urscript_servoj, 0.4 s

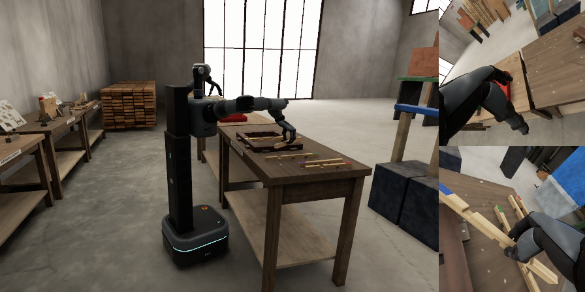R joints 113 115 -115 116 -115 83 -89, 449 -467 94, -1 0 -100, 36 -93 0, 13, tips 17 31 123, 25 60 125, 6 60 124, -14 58 121. L joints -6 85 50 121 91 -98 26, 427 430 302, 0 0 -100, -100 0 0, 96, tips 17 13 122, 29 -106 123, 6 -107 125, -18 -107 121. Torso joints 564. Base. Camera -717 -1587 542, 48 82 -30, 86 -51 0
servoj([1.9681, 2.0037, -2.0026, 2.0190, -1.9990, 1.4561, -1.5569]) # right
rq_move(221) # right
set_thumb([0.017, 0.031, 0.123]) # right
set_index([0.025, 0.060, 0.125]) # right
set_middle([0.006, 0.060, 0.124]) # right
set_ring([-0.014, 0.058, 0.121]) # right
servoj([-0.1058, 1.4749, 0.8804, 2.1167, 1.5967, -1.7104, 0.4551]) # left
rq_move(0) # left
set_thumb([0.017, 0.013, 0.122]) # left
set_index([0.029, -0.106, 0.123]) # left
set_middle([0.006, -0.107, 0.125]) # left
set_ring([-0.018, -0.107, 0.121]) # left
set_torso([0.564])
set_base([0.000, 0.000, 0.0000])

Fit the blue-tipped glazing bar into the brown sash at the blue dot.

servoj([1.9317, 1.8161, -1.9336, 2.0748, -1.9392, 1.2539, -1.7037]) # right
rq_move(254) # right
set_thumb([0.018, 0.047, 0.118]) # right
set_index([0.024, 0.050, 0.121]) # right
set_middle([0.006, 0.056, 0.123]) # right
set_ring([-0.013, 0.054, 0.120]) # right
set_base([0.000, 0.000, 0.0001])
